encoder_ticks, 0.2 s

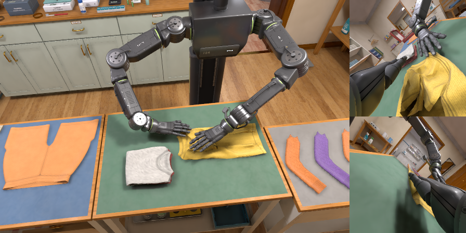R joints 62 69 -93 89 152 -54 -107, 434 -262 792, 3 39 -92, 8 92 39, 25, tips 47 87 63, 22 120 82, 4 129 86, -15 121 82, -33 101 74. L joints 90 10 -119 79 117 -9 -24, 535 -128 835, 8 -26 -96, -30 91 -27, 23, tips 47 -87 62, 22 -120 81, 4 -126 90, -15 -122 82, -33 -103 71. Torso joints 671. Base. Camera 1080 -286 1695, -64 3 -77, 9 99 -4
2755,2838,985,3056,3783,1431,836,25,47,87,63,22,120,82,4,129,86,-15,121,82,-33,101,74,3072,2162,692,2951,3384,1943,1779,23,47,-87,62,22,-120,81,4,-126,90,-15,-122,82,-33,-103,71,671,0,0,2048

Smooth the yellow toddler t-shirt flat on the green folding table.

2733,2839,993,3052,3784,1434,820,25,47,87,63,23,120,82,4,129,86,-15,121,82,-34,103,71,3072,2162,692,2951,3384,1943,1779,23,47,-87,62,22,-120,81,4,-128,86,-15,-122,82,-33,-103,72,671,0,0,2048
